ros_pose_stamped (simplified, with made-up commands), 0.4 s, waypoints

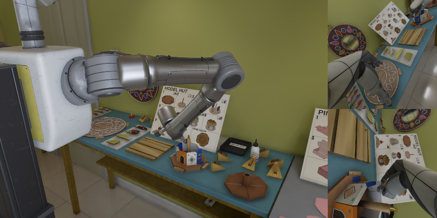R 598 -228 95, 36 -41 -84, 78 63 3, 0, tips 17 42 133, 18 62 135, 7 49 68, -11 46 60. L 498 403 222, 0 0 -100, -82 57 0, 104, tips 9 10 133, 25 -112 135, 6 -113 135, -11 -113 131. Base. Camera -396 -705 650, 81 48 -33, 50 -86 -3
right_pose: {position: {x: 0.5978, y: -0.2278, z: 0.0953}, orientation: {x: 0.416, y: 0.864, z: -0.111, w: 0.262}}
right_gripper: {position: 0.0000}
right_thumb: {thumb_x: 0.0171, thumb_y: 0.0415, thumb_z: 0.1332}
right_index: {index_x: 0.0179, index_y: 0.0618, index_z: 0.1347}
right_middle: {middle_x: 0.0073, middle_y: 0.0485, middle_z: 0.0679}
right_ring: {ring_x: -0.0108, ring_y: 0.0462, ring_z: 0.0603}
left_pose: {position: {x: 0.4976, y: 0.4029, z: 0.2219}, orientation: {x: 0.461, y: -0.887, z: -0.001, w: 0.002}}
left_gripper: {position: 0.1037}
left_thumb: {thumb_x: 0.0088, thumb_y: 0.0100, thumb_z: 0.1331}
left_index: {index_x: 0.0249, index_y: -0.1124, index_z: 0.1349}
left_middle: {middle_x: 0.0065, middle_y: -0.1126, middle_z: 0.1353}
left_ring: {ring_x: -0.0114, ring_y: -0.1132, ring_z: 0.1313}
base: {forward: 0.0000, left: 0.0000, turn_left: 0.000}

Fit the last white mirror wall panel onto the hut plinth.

right_pose: {position: {x: 0.5983, y: -0.2281, z: 0.0881}, orientation: {x: 0.416, y: 0.863, z: -0.112, w: 0.262}}
right_thumb: {thumb_x: 0.0221, thumb_y: 0.0745, thumb_z: 0.1161}
right_index: {index_x: 0.0249, index_y: 0.0278, index_z: 0.1157}
right_middle: {middle_x: 0.0072, middle_y: 0.0477, middle_z: 0.0683}
right_ring: {ring_x: -0.0107, ring_y: 0.0454, ring_z: 0.0609}
left_pose: {position: {x: 0.4978, y: 0.4032, z: 0.2217}, orientation: {x: 0.461, y: -0.887, z: 0.000, w: 0.001}}
left_thumb: {thumb_x: 0.0088, thumb_y: 0.0099, thumb_z: 0.1331}
